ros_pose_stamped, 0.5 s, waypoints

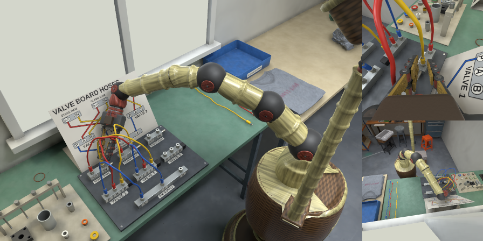R 730 396 89, -19 74 -65, 97 24 -1, 22. Base. Camera 22 892 1049, 39 -61 -69, -84 -54 -1
pose: {position: {x: 0.7303, y: 0.3956, z: 0.0889}, orientation: {x: -0.561, y: -0.713, z: -0.257, w: 0.334}}
gripper: {position: 0.0221}
base: {forward: 0.0000, left: 0.0000, turn_left: 0.000}

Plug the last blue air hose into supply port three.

pose: {position: {x: 0.7219, y: 0.2535, z: 0.1745}, orientation: {x: -0.672, y: -0.625, z: -0.158, w: 0.365}}
